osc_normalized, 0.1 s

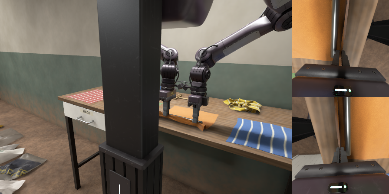R 258 -75 884, -4 0 -100, 100 0 -4, 2. L 262 76 883, -4 1 -100, -100 0 4, 7. Base. Camera -460 -284 1202, 80 53 -28, 56 -83 0

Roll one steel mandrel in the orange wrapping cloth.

[0.022, -0.005, 0.012, 0.009, 0.050, 0.000, 0.91, 0.022, 0.002, 0.014, 0.003, 0.047, 0.013, 0.90, 0.000, 0.000, 0.000]
